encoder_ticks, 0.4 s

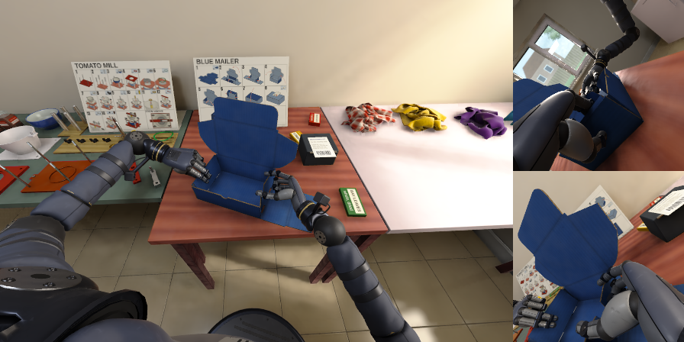R joints 13 14 -39 109 34 -27 70, 488 100 73, 4 99 -16, 100 -4 3, 44, tips 22 7 125, 17 88 126, 6 44 72, -9 40 64, -21 40 58. L joints 22 58 -18 84 127 -83 -101, 479 309 45, 23 -50 -83, 17 87 -47, 9, tips 15 -39 120, 24 -63 125, 8 -62 125, -10 -42 57, -22 -41 52. Torso joints 612. Base. Camera 126 22 524, 66 19 -73, 28 -96 0
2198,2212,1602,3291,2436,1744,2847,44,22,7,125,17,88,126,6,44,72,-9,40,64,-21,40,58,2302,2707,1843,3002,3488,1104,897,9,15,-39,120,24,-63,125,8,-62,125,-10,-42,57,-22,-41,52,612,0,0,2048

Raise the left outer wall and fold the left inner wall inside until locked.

2201,2214,1599,3279,2441,1748,2844,50,15,2,125,15,91,126,6,44,72,-10,40,64,-21,40,58,2358,2679,1789,2938,3467,1052,965,0,21,-53,116,20,-43,117,6,-44,114,-10,-43,57,-22,-42,51,611,0,0,2048
